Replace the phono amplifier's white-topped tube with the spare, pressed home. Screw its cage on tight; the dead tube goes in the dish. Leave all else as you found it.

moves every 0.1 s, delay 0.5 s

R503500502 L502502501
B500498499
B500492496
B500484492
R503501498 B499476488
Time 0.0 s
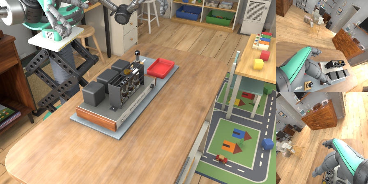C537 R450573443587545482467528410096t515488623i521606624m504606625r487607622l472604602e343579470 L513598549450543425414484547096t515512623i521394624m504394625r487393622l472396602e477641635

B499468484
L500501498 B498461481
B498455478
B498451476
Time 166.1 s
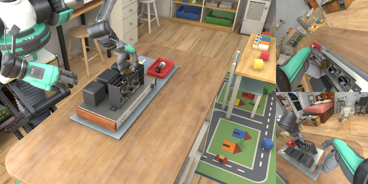C537 R436618423524571567594500467065t515507624i524587625m506587625r490540566l478539560e320610388 L487636468501600500444500417032t515477625i524430625m507429626r490460566l479461559e467568528

hold
L500500500500500500500
hold
Lt500498500i500501500m499502500
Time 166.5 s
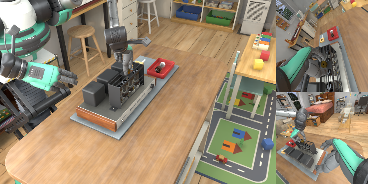C537 R436618422524571567594500467065t515507624i524587625m506587625r490540566l478539560e320610388 L487636468501600500495500400032t515477625i524430625m507429626r490460566l479461559e464569519

L500501500500501500500t500495500i500505500m499506500
L500503500t500495500m500506500
L499503500500502500500t500495500i500505500m500506500
Lt500500499i500505500m500506500
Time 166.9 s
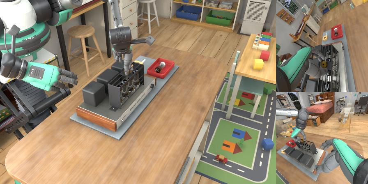C537 R436618423524571567594500467065t515507624i524587625m506587625r490540566l478539560e320610388 L487636468500600500500500400032t515477625i524430625m507429626r490460566l479461559e464569519

Lt500501500i500505500m500503500
L500500501500502500500i500505500m500500499
L500500500500518500500t500497500i500501500m500503499e498491505
L500500499500539500500t500491498i499501499m500504498r500500499l500500499
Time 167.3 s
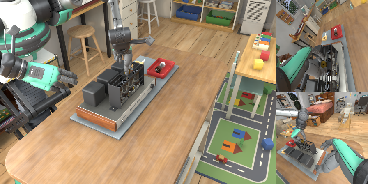C537 R436618423524571567594500467065t515507624i524587625m506587625r490540566l478539560e320610388 L487637467500600500499500400023t515473625i524434625m506435626r490460566l479461559e464569519

L499499499500554500500t500489497i499502498m500506498r500500497l501500497
L499499500500559500500i499504498e501482530
L500499500500560500500t499490498i499505499m500506498r500500497
L500499500499559500500m500507498r500500497l500500498e502487543
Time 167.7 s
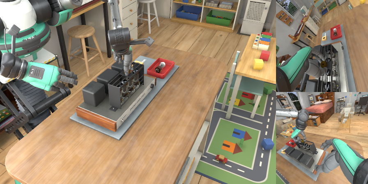C537 R436618423524571567594500467065t515507624i524587625m506587625r490540566l478539560e320610389 L487637468500600500495500400022t515474625i524439626m506437626r490460566l479461559e464568520

L499499500499559500500t498489497l500500498
L499499500499559500500r500500497l500500498e508510557
L499499500500560500500r500500497l500499498
L499499500500559500500e506528560
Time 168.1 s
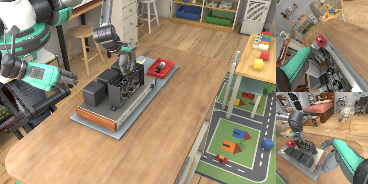C537 R436618422524570567594500467065t515507624i524587625m506587625r490540566l478539560e320610388 L487637467500600500429500429019t517472624i524438625m506438625r490460563l479461557e465562531

L499499500499558500500m499507497r500499498l500499498
L500499501499556501500
L500499501499552501500
L500499501499548501500r499499499l500499499
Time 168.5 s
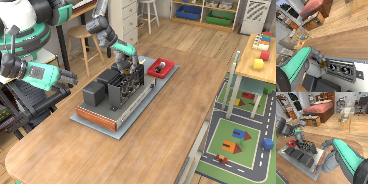C537 R436618423524570567594500467065t515507624i524587625m506587625r490540566l478539560e320611388 L487637467500600501401500514019t516472624i523438626m507438626r491460559l479460554e468564552

L500499501499545501500
L500499500499544501500
Re499500500 L500499500499544501500t498490497r500499499l500500499e507528497
L500499501499547501500e510533489
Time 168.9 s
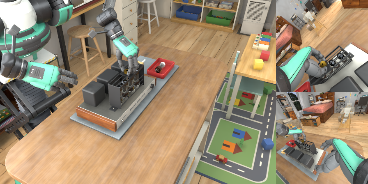C537 R436618423524571567594500467065t515507624i524587625m506587625r490540566l478539560e320610388 L486637467500600501440499580019t516471624i523438626m506437626r491459558l479459552e468574570

L501500502500552501500
L500500501500557501500
L500499501500560501500
L500499501499553501500e509503453
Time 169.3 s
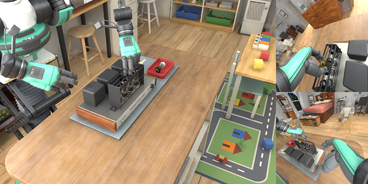C537 R436618423524571567594500467065t515507624i524587625m506587625r490540566l478539560e320610388 L486637467501600501490499599019t516472624i523439626m506438626r490459557l478458552e469582572

L500499500499533500500
hold
L499499501501502500500
Lt498490498i500503499r500499499
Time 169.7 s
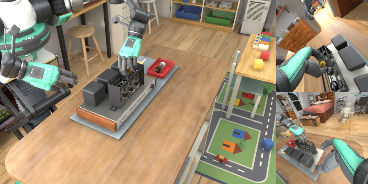C537 R435618423524571567594500467065t515507624i524587625m506587625r490540566l478539560e320610388 L486637467500600500559499581019t515472624i523439625m506438626r490458556l478459551e474590560

L500499500t498493498i500502499m500505498
Lr500499500
L500498500t499497499i500501500m500502499
L500497500500499499500t500499500i499500500m500499500r500501500
